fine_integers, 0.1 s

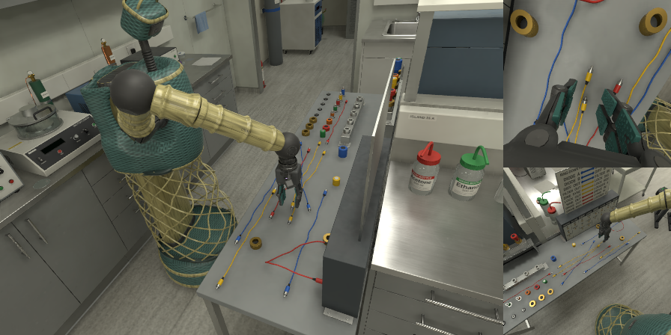R 719 -346 87, 1 -3 -100, -100 6 -1, 46. Camera 915 -1163 875, -30 74 -60, 95 28 -12
71918,-34622,8718,21462,-22693,464,4571

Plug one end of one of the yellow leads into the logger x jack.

72332,-34718,5937,21243,-22887,448,2270
